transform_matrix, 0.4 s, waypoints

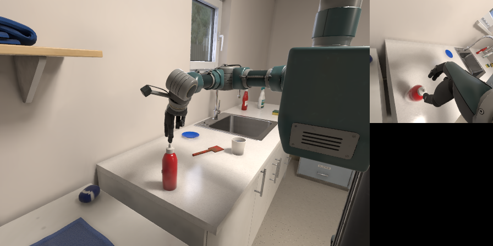R 473 22 1116, 3 6 -100, 70 -72 -2, 44, tips 15 17 124, 23 76 126, 6 76 125, -10 41 66, -21 39 59. Camera 40 544 1375, 55 -78 -29, -81 -58 3
matrix: 0.717 0.696 0.031 0.473 0.694 -0.717 0.055 0.022 0.061 -0.018 -0.998 1.116; gripper: 0.044; thumb: 0.015 0.017 0.124; index: 0.023 0.076 0.126; middle: 0.006 0.076 0.125; ring: -0.010 0.041 0.066; little: -0.021 0.039 0.059

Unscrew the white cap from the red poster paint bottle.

matrix: 0.907 0.410 -0.095 0.473 0.408 -0.912 -0.044 0.023 -0.105 0.001 -0.994 1.117
